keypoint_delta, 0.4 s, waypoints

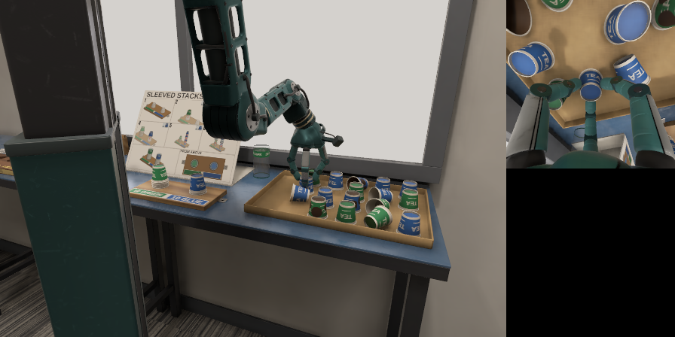R 148 308 857, 0 100 0, -96 0 -28, 35, tips 0 -25 152, 23 13 152, -22 13 152. Base. Camera 356, 0 31 95, 100 1 0

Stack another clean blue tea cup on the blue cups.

R461465497483500499516500503t500505499i494497498m506496498 B500500500
